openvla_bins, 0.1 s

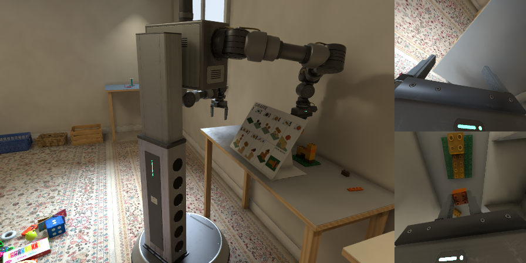R 541 -9 1309, -1 95 32, -89 14 -44, 30. L 155 -107 1781, -1 95 32, 75 22 -62, 110. Base. Camera 551, 1 -95 -32

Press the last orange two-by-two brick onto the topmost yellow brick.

134 134 112 128 135 131 0 128 128 128 128 128 128 255 128 128 128
